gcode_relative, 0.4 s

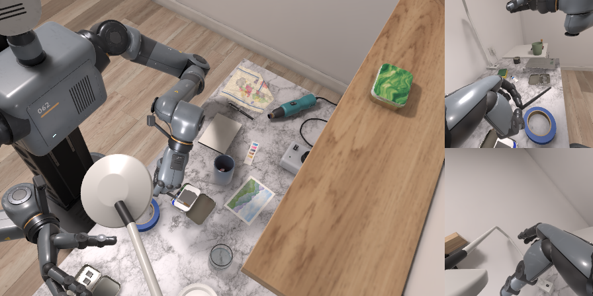R 525 -289 379, 93 37 -9, 38 -88 29, 96, tips 17 -13 122, 29 106 124, 6 107 125, -18 107 121. L 432 -27 168, -34 -27 -90, -61 79 -1, 0, tips 17 -35 108, 24 -52 109, 6 -45 64, -13 -42 57. Camera 752 -339 1062, -22 50 -84, 84 53 9

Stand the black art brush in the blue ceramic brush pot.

T2 G91 G1 X16.1 Y76.4 Z52.6 A-4.4 B13.0 C15.9 S0.0
